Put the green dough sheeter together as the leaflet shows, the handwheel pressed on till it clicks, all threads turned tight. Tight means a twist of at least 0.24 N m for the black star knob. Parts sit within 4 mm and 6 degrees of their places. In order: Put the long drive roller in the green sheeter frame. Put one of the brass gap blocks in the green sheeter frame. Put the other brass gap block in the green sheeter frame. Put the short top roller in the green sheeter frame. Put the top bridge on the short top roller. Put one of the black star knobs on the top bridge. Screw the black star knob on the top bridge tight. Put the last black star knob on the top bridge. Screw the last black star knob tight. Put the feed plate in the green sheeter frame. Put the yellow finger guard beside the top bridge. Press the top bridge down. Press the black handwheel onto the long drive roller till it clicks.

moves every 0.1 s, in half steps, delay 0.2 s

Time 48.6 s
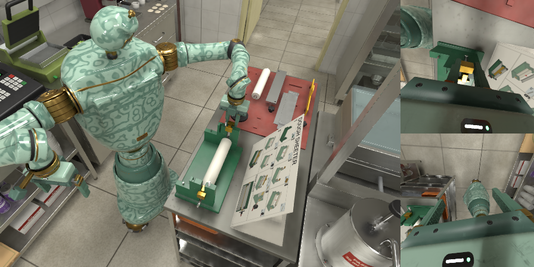C549 R409662334500600500401500512110e342633340 L539690433499600499593501462030e545642505

L501532506502500500500
L501532506
L501530506
L501524506
L501518506
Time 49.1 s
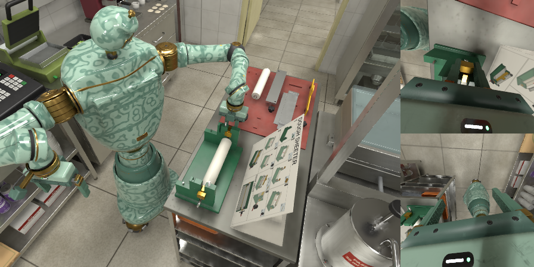C549 R409662334500600500401500512110e342633340 L539698433499600501593501463030e545646504

L501512506
L501508506
hold
hold
L501504506504502499536
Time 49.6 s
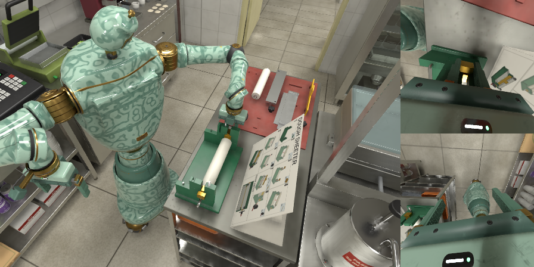C549 R409662334500600500401500512110e342633340 L539702433500600500593501463030e545648505

L501504504
L498498498
L497492496
L498480498
L500462502500498500500
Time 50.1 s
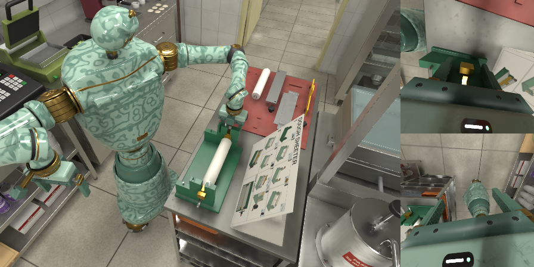C549 R409662334500600500401500512110e342633340 L539702433500600502592501462066e545648504

L503436507498486500500
L507416517498470500500
L520420543500452500500
L535436569500436500500
L547456589500422500500
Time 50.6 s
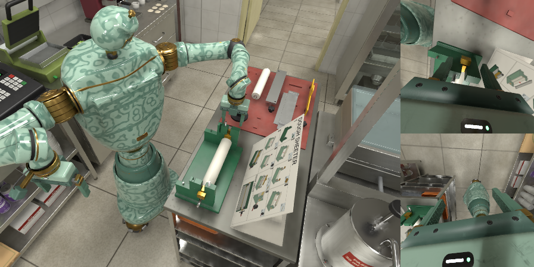C549 R409662334500600500401500512110e342633340 L540688435500600501597500476066e545642506

L551472598500416500500
L551486600500412500500
L554492602500408500500
L553498600500406500500
L551502598502406500500
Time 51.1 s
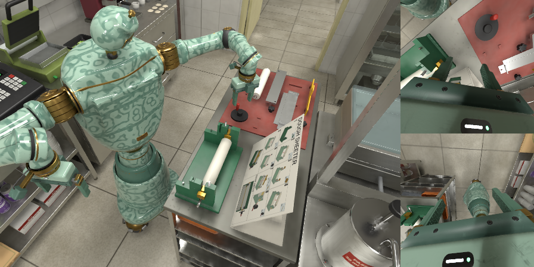C549 R409662334500600500401500512110e342633340 L553679459499600500588501547066e538639525

L549504597502406500500
L548504595502408500500
L550506594502408500500
L550510594500408500500
L548514595502408500500
